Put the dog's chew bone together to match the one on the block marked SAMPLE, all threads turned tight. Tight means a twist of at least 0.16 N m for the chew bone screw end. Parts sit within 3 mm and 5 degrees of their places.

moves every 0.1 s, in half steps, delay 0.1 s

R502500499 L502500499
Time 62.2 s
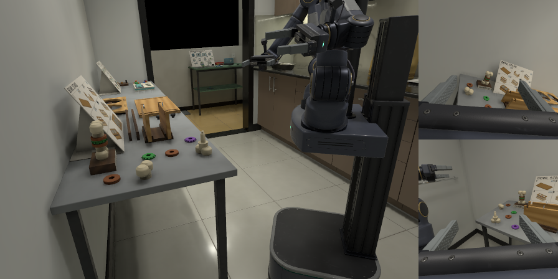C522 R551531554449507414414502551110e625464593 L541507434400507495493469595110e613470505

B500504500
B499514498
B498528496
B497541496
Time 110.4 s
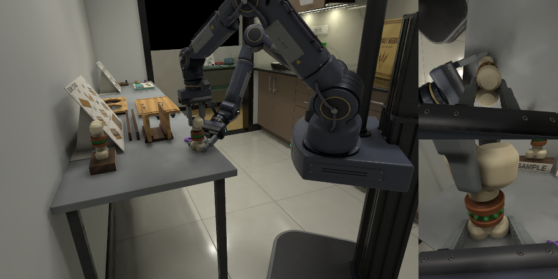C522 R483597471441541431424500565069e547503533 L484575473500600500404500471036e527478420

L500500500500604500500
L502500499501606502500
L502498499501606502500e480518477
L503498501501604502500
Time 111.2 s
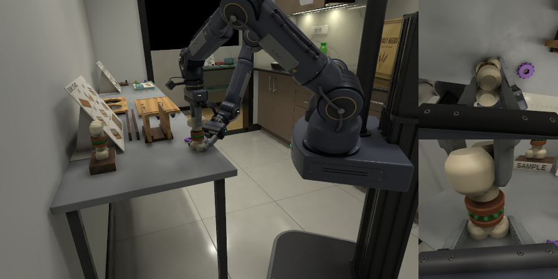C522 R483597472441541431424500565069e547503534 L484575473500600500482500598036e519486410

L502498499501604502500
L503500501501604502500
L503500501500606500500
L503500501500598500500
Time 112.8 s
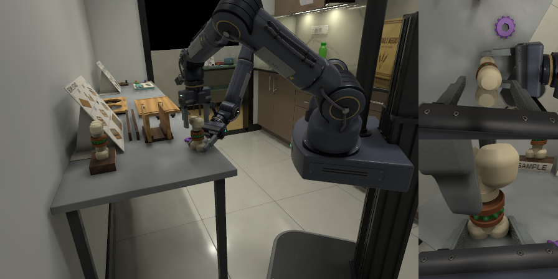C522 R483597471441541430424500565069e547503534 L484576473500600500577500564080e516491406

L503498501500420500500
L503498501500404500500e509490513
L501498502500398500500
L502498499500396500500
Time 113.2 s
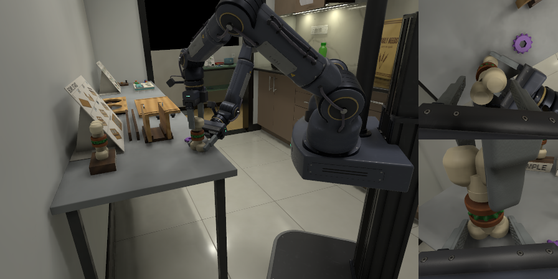C522 R483597471441541430424500565069e547504534 L484576473500600500514500599080e518487409

L502498499500396500500
L502498499500398500500
L503498501500398500500
L503498501500396500500
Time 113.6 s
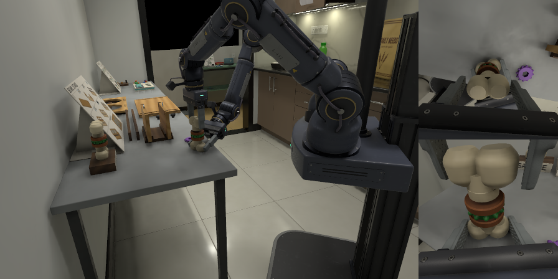C522 R483597471441541430424500565069e547504534 L484576473500600500440500580080e522483413

L502498499500394500500
L502498499500396500500
L503498501500396500500
L503498501500396500500
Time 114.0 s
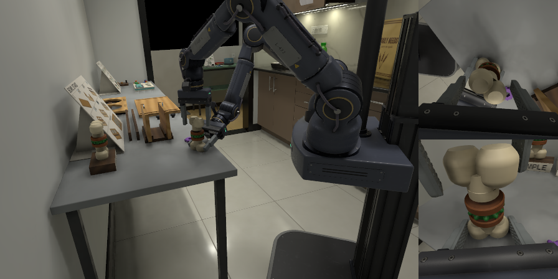C522 R483597471441541430424500565069e547504534 L484575473500600500403500522080e525480416

L502498499500394500500
L502498499500396500500
L503498501500396500500
L503498501500396500500
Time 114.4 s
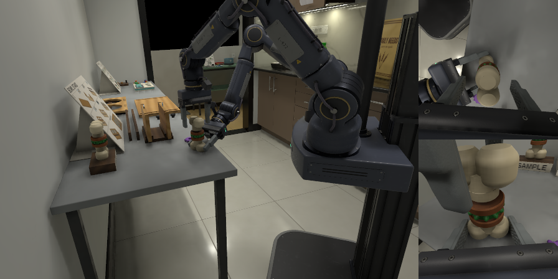C522 R483597471441541430424500565069e547504534 L484575473500600500416500445080e528478421

L502498499500396500500
L502500499500396500500e509494518
L502500499500396500500
L502498499500396500500
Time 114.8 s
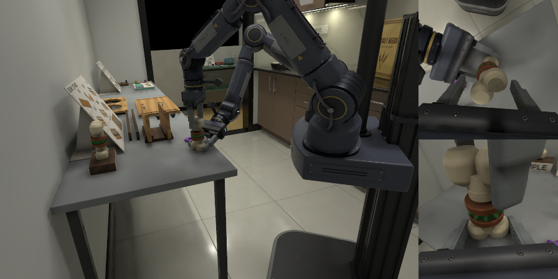C522 R483597471441541430424500565069e547504534 L484576473500600500480500402080e531475426

L503498501500398500500
L503498501500398500500
L502498499501396502500
L502498499501396502500
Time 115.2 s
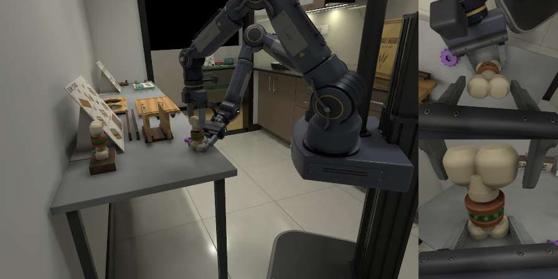C522 R483597471441541430424500565069e547504534 L484575474500600500564500424080e536473433

L502500499500398500500
L502500499500398500500
L502498499500396500500
L503498501500396500500
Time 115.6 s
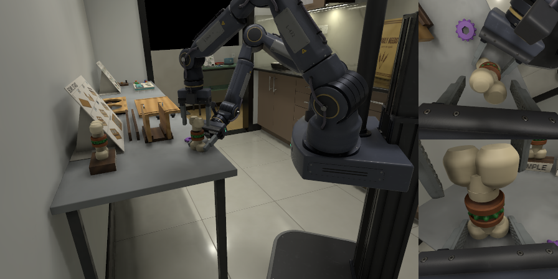C522 R483597471441541430424500565069e547504534 L484575473500600500598500483080e539473437

L503498501501398502500
L502498499501404502500
L504498498500440500500
L502500499500478500500
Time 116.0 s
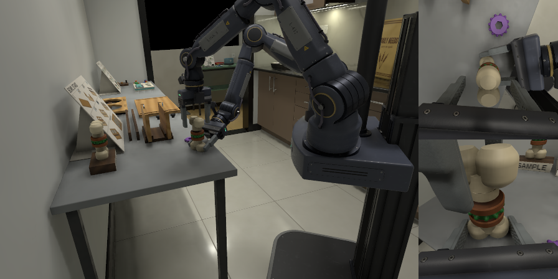C522 R483597471441541430424500565069e547504534 L484575473500600500585500552080e543473444

hold
L502498499
L502498499500502500460
L504498498500502500460
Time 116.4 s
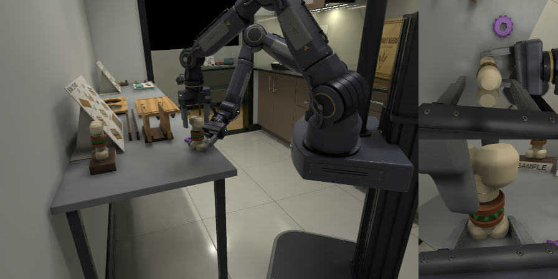C522 R483597471441541430424500565069e547504534 L484575474500600500583500556080e544473445

L504496498500500500460
L502496499500500500500
L502498499500502500500
L502500499500508500460
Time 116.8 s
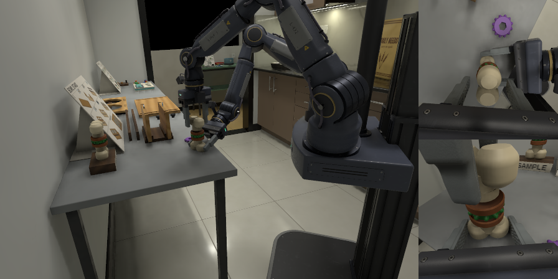C522 R483597471441541430424500565069e547504534 L484575473500600500583500555058e544473445

L502498499500516500460
L502498499500536500460
L503498501500556500500
L503500501500578500500
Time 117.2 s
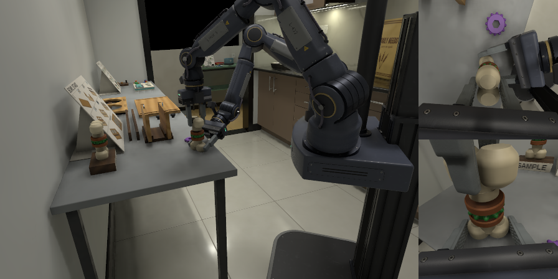C522 R483597472441541431424500565069e547504534 L484575473500600500593500537038e543473444

L503500501500598500500
L502500499500604500500
L502500499502604499500
L502500499501602497500
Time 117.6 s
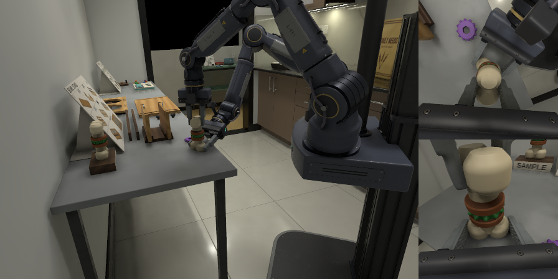C522 R483597472441541430424500565069e547504534 L484575473500600500594500465036e539473438

L503500501500604500500
L503500501500604500500
L502500499500602500500
L502500499500602500500
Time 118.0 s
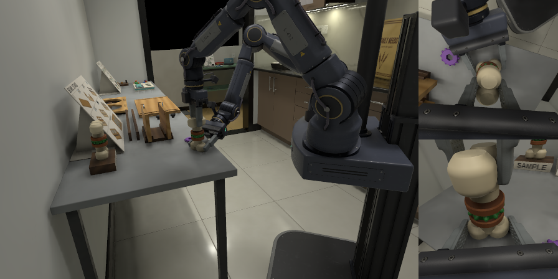C522 R483597472441541430424500565069e547504534 L484575474500600500541500409036e535474431

L504500498500606500500
L504500498500604500500
L502500499498606501500
L502500499498604501500
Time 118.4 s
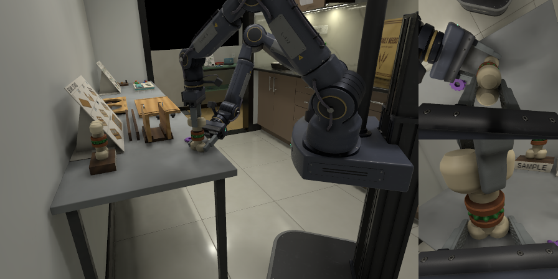C522 R483597471441541430424500565069e547504534 L484575473500600500454500411036e531476425

L502500499500604500500
L502500499500604500500e477516476
L502500499498604501500
L502500499500604500500
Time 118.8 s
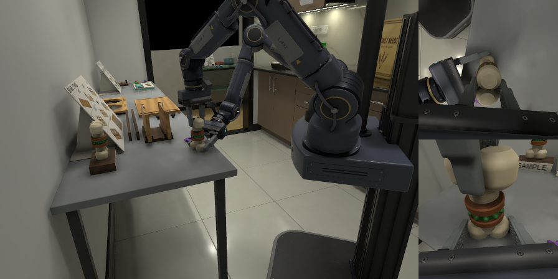C522 R483597471441541431424500565069e547503533 L484576474500600500408501461036e527478421

L502500499500604500500
L502500499501606502500
L502500499501604502500
L502500499501604502500
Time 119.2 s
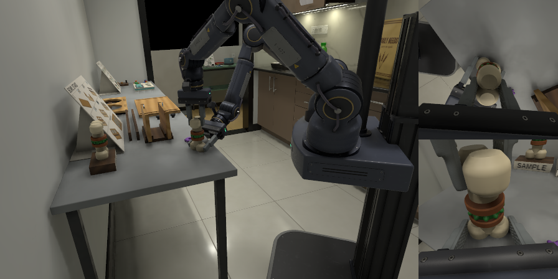C522 R482597471441541431424500565069e547503533 L484576473501600500408501539036e524481416

L502500499501604502500
L502500499501606502500
L503500501501602502500
L501500502501604502500
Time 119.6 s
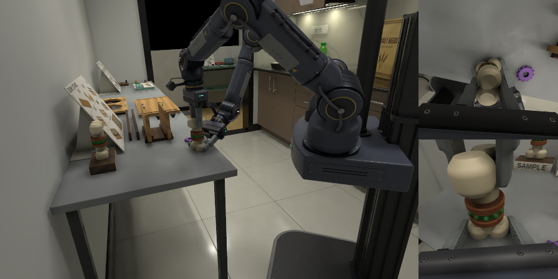C522 R482597471441541431424500565069e547503533 L484576473501600500463500593036e521484412

L501500502501606502500
L502500499501604502500
L502500499503604501500
L503500501500604500500e480528481
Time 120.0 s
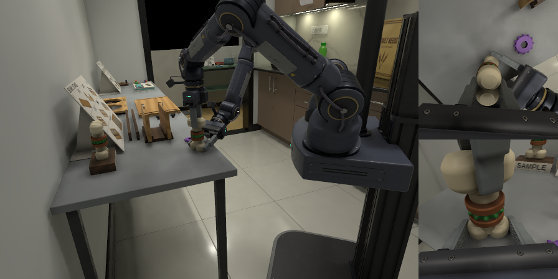C522 R482597472441541431424500565069e547503534 L484576473500600500542500591036e518488409

L503500501500596500500
L501500502502560499500
L503500501502522499500
hold
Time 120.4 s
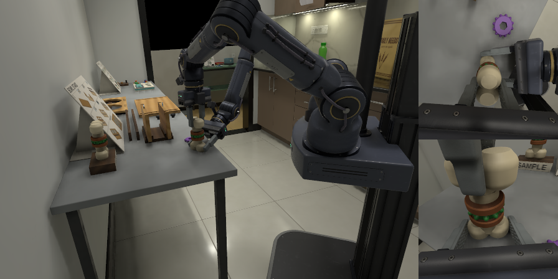C522 R483597471441541431424500565069e547503534 L484576473500600500584500555036e515492405

hold
L503500501500498500540
L503500501500498500540
L503500501500498500540
L503500501502496499540
L503500501502492499540
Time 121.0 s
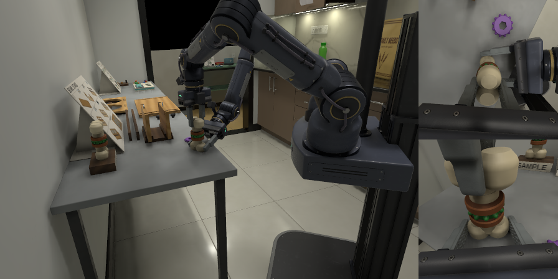C522 R483597471441541430424500565069e547504534 L484576473500600500584500555040e515492406

L503498501500484500533
L503498501500464500500
L503498501500442500500
L502498499500420500500
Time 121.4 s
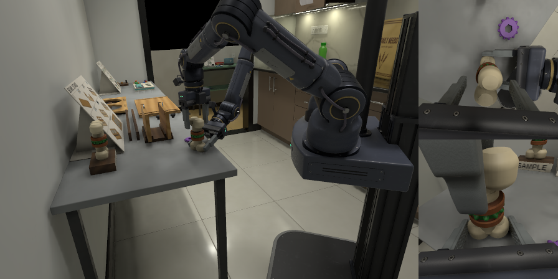C522 R483597471441541430424500565069e547503534 L484576473500600500570499571076e515491406

L502498499498404501500
L503498501500394500500
L503498501500392500500
L502498499500396500500
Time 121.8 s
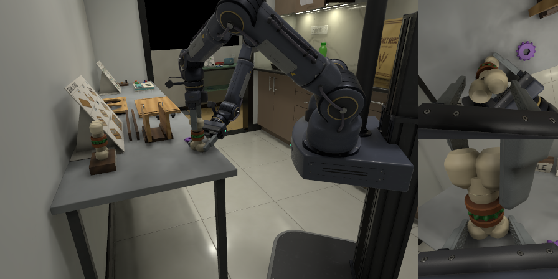C522 R483597471441541430424500565069e547503534 L484576473500600500505500600080e518487409

L502498499500394500500
L503498501500394500500
L503498501498394501500
L502498499498394501500
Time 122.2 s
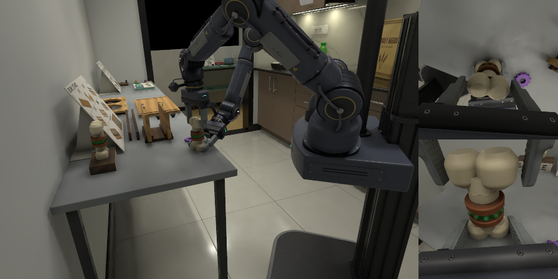C522 R483597471441541430424500565069e547503534 L484576473500600500431500573080e522483413

L502498499500394500500
L503498501500394500500
L503498501500394500500
L502498499500394500500
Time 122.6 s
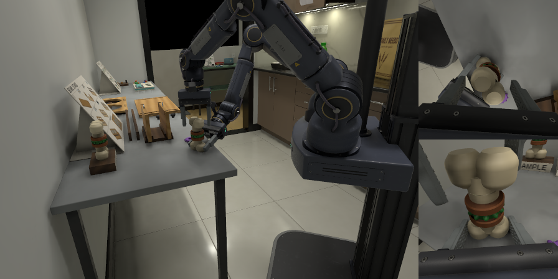C522 R483597471441541430424500565069e547503534 L484576474500600500400500500080e525480418

L502500499500402500500e508494516
L503498501500440500500
L502498499
hold
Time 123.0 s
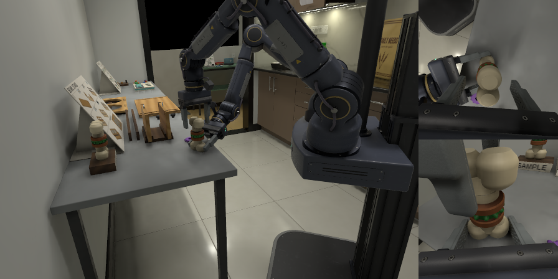C522 R483597471441541430424500565069e547503534 L484576473500600500416500445080e528478421

hold
L502498499500500500460
L502500499500500500460
L502500499500502500460
L503498501500504500460
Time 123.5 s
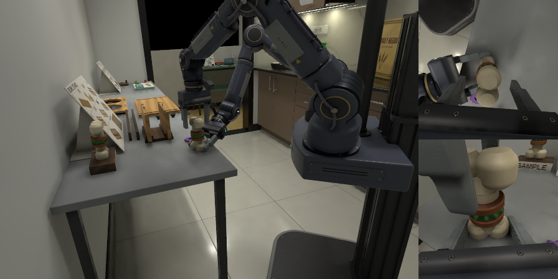C522 R483597471441541430424500565069e547503534 L484576473500600500416500445073e527478421

L503498501500506500460
L502498499500514500460
L502498499500534500460
L502498499500556500500
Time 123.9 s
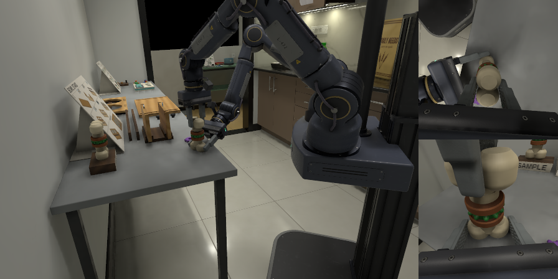C522 R483597471441541430424500565069e547503534 L484576473500600500413500451037e527478421

L503500501500578500500
L503500501500594500500
L502498499500598500500
L502498499500598500500
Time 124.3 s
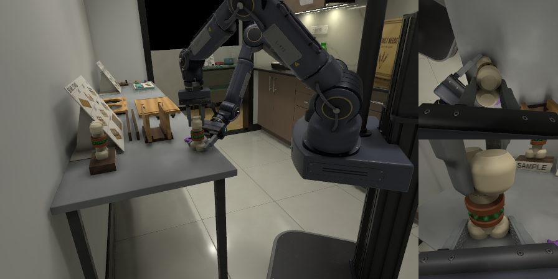C522 R483597471441541430424500565069e547503534 L484576473500600500401500514036e524481417

L502498499500596500500
L502500499500598500500
L502500499500598500500
L502498499500600500500
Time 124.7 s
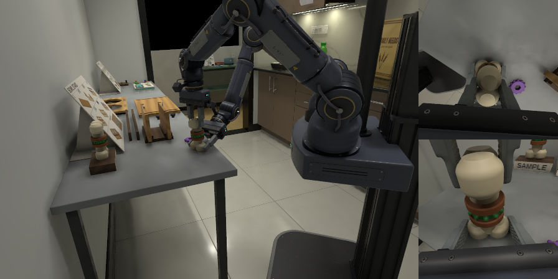C522 R483597471441541430424500565069e547504534 L484576473500600500436500577036e521484413

L504498498500600500500
L504498500500598500500
R501498502501500502500 L503498501500598500500
L502498499500596500500
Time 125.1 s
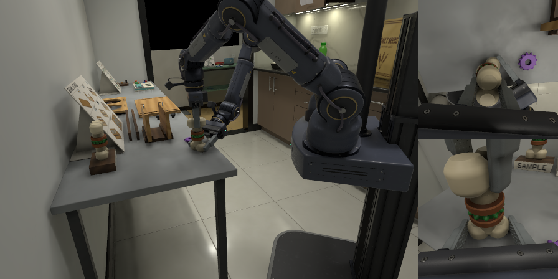C522 R483597471441541430424500565069e547504534 L484576473500600500497500600036e519486410

L502498499500584500500
L504500498500566500500e486520489
L504498500498550501500
L502498499498534501500
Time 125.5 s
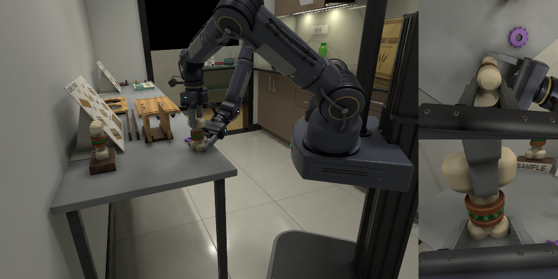C522 R482597472440541431424500565069e547503534 L484576473500600501556499583036e516490407

L502498499497520499500
hold
hold
R505498497500494500522 L504498498500506500526
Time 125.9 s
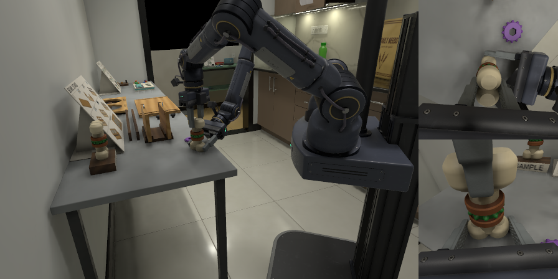C522 R482597472439541432425499567069e547503533 L484576473500600500567499574036e515491406

hold
R504498498
hold
L503498501498504501500
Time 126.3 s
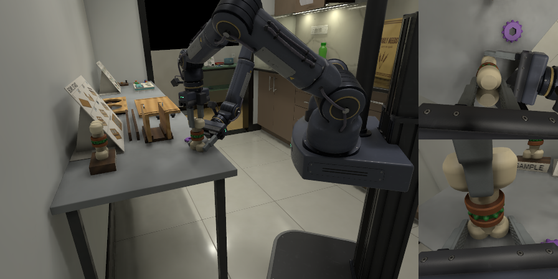C522 R482597472439541432425499567069e547503533 L484576473500600501568499574040e516491406

hold
R505498502 L503496501
R514492511 L503480501
R523484524 L504458500
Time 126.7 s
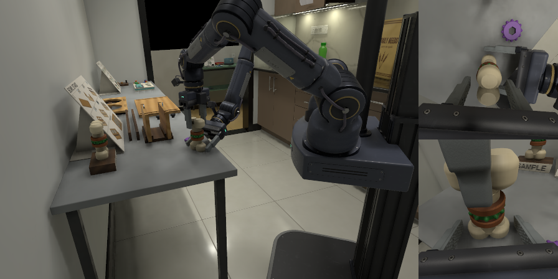C522 R482597472441541431424499565091e547503534 L484576473500600500569500573062e516491406

R535470539 L507436496
R543462546 L516424492
R544452548 L533428481
R538448541 L547442473
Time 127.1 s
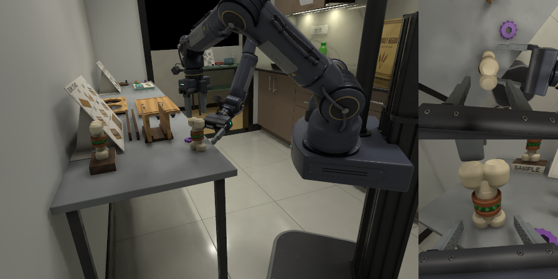C522 R489591479441541431424499565091e553497539 L485564472500600500569500573062e520485404

R529456532 L545458473
R520470522 L535474481
R510484511 L517488489
R504494503 L507496496
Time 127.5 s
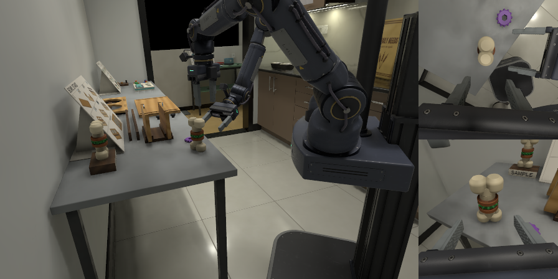C522 R496582487441541431424499565091e563488543 L495554467500600500569500573062e529478398

hold
hold
hold
hold
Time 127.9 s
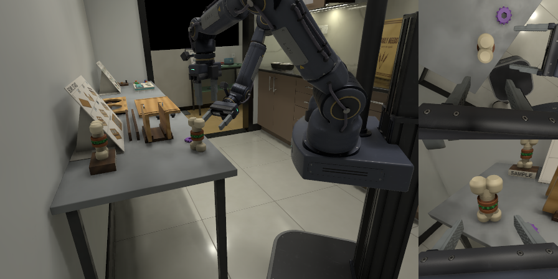C522 R496582487441541431424500565091e563488543 L495554467500600500569500573062e529478398

hold
hold
hold
hold
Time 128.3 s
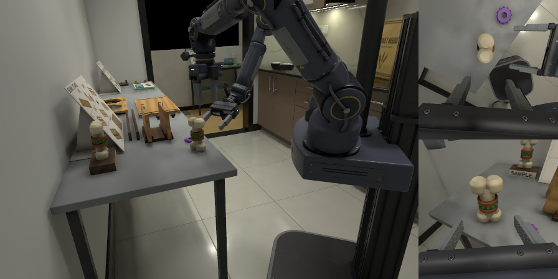C522 R496582487441541431424500565091e563488543 L495554467500600500569500573062e529478398

hold
hold
hold
hold
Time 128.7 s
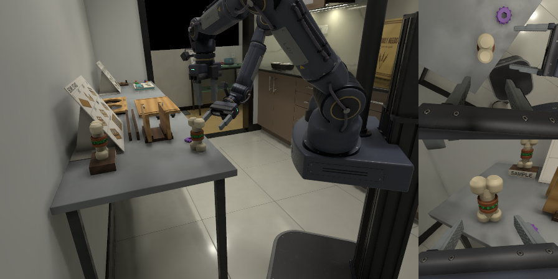C522 R496582487441541431424500565091e563488543 L495554467500600500569500573062e529478398

done
